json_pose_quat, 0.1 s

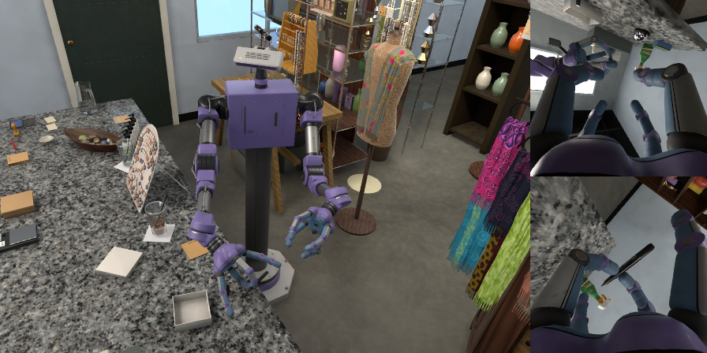R 967 -154 158, 64 62 -45, 45 17 87, 7, tips 0 -13 162, 118 0 177, 0 13 162, -117 0 177. L 846 24 216, 65 -73 -23, 21 46 -86, 76, tips 0 47 179, 48 0 179, 0 -48 179, -48 0 179. Camera 1825 -284 1209, -81 14 -57, 16 99 3
{"right": {"position": [0.967, -0.154, 0.158], "rotation": [0.157, 0.407, 0.749, 0.499], "gripper": 0.007, "thumb": [0.000, -0.013, 0.162], "index": [0.118, 0.000, 0.177], "middle": [0.000, 0.013, 0.162], "ring": [-0.117, 0.000, 0.177]}, "left": {"position": [0.846, 0.024, 0.216], "rotation": [0.352, -0.097, 0.778, -0.511], "gripper": 0.076, "thumb": [0.000, 0.047, 0.179], "index": [0.048, 0.000, 0.179], "middle": [0.000, -0.048, 0.179], "ring": [-0.048, 0.000, 0.179]}}

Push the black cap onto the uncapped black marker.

{"right": {"position": [0.971, -0.151, 0.163], "rotation": [0.148, 0.429, 0.730, 0.512], "gripper": 0.000, "thumb": [0.000, -0.010, 0.160], "index": [0.117, 0.000, 0.177], "middle": [0.000, 0.009, 0.159], "ring": [-0.116, 0.000, 0.177]}, "left": {"position": [0.863, -0.004, 0.211], "rotation": [0.303, -0.113, 0.779, -0.537], "thumb": [0.000, 0.048, 0.179]}}
